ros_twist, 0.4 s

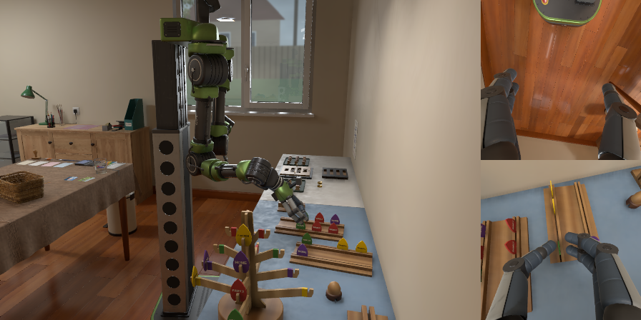R 435 -417 900, 61 -27 -75, -35 -94 5, 13, tips 0 -16 145, 12 15 146, -12 15 147. L 17 422 887, 0 0 -100, -100 0 0, 126, tips 0 75 145, 12 -74 147, -12 -74 147. Base. Camera 273 -1616 1404, -5 97 -24, 100 5 0

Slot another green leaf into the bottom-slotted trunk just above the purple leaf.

right_twist: {linear: {x: 0.001, y: 0.002, z: -0.037}, angular: {x: 0.01, y: -0.02, z: 0.02}}
right_gripper: {position: 0.014}
right_thumb: {thumb_x: 0.000, thumb_y: 0.000, thumb_z: 0.000}
right_index: {index_x: 0.000, index_y: 0.000, index_z: 0.000}
right_middle: {middle_x: 0.000, middle_y: 0.000, middle_z: 0.000}
left_twist: {linear: {x: 0.000, y: 0.000, z: 0.000}, angular: {x: 0.00, y: 0.00, z: 0.00}}
left_gripper: {position: 0.126}
left_thumb: {thumb_x: 0.000, thumb_y: 0.000, thumb_z: 0.000}
left_index: {index_x: 0.000, index_y: 0.000, index_z: 0.000}
left_middle: {middle_x: 0.000, middle_y: 0.000, middle_z: 0.000}
cmd_vel: {linear: {x: 0.000, y: 0.000}, angular: {z: 0.000}}
